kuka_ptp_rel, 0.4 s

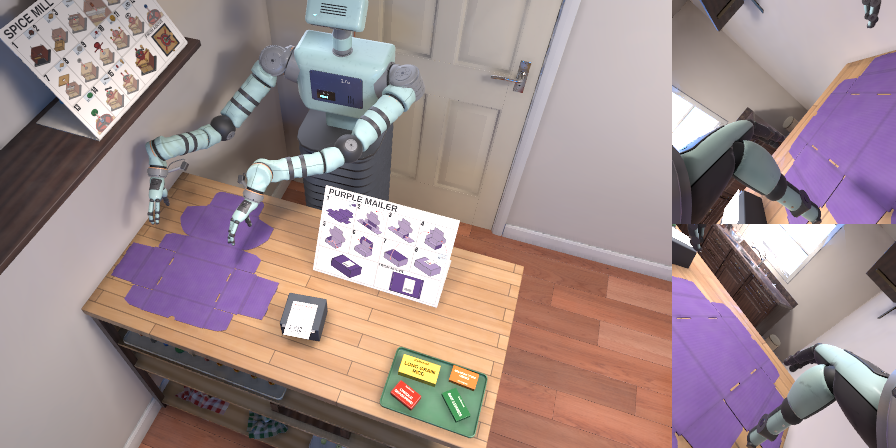R joints 42 32 18 70 62 -84 0, 632 -422 1049, 24 4 -97, 95 17 24, 81, tips 13 -10 103, 18 89 104, 3 90 105. L joints 80 -4 -50 42 38 -70 74, 631 -139 1050, 24 -4 -97, -96 17 -24, 81, tips 13 10 103, 18 -89 104, 3 -90 105. Torso joints 337. Base. Camera 1526 530 2446, -57 -22 -79, -32 95 -3

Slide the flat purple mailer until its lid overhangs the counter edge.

R: PTP_REL {A1 -1.89, A2 5.71, A3 -6.93, A4 2.68, A5 4.75, A6 3.99, A7 4.09}
L: PTP_REL {A1 -5.13, A2 -3.67, A3 14.18, A4 4.07, A5 -12.26, A6 -4.26, A7 -5.31}
SET_torso({t1 -37.7})
